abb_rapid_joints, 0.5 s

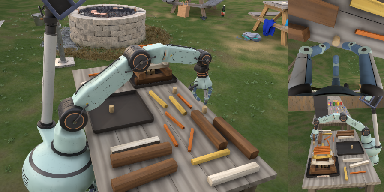R joints 13 36 54 -1 66 -71, 655 -157 91, 17 -10 -98, 51 86 0, 39, tips 0 -28 146, 24 14 146, -24 14 146. Torso joints 80. Base. Camera -246 -858 763, 49 70 -52, 82 -57 2
MoveAbsJ [12.7,36.1,54.3,-0.9,66.1,-71.0], vmax, fine, tool0;
g_MoveTo 39.0;
Set_thumb [0.0,-27.5,146.1];
Set_index [23.7,13.8,146.1];
Set_middle [-23.8,13.8,146.4];
Set_torso [79.8];
Set_base [0.0,0.0,0.0];

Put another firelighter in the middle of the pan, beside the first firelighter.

MoveAbsJ [13.0,39.1,50.3,-0.9,66.6,-71.3], vmax, fine, tool0;
g_MoveTo 38.9;
Set_thumb [0.0,-26.8,146.1];
Set_index [23.0,13.3,146.0];
Set_middle [-23.1,13.5,146.3];
Set_base [-0.1,-0.1,0.0];
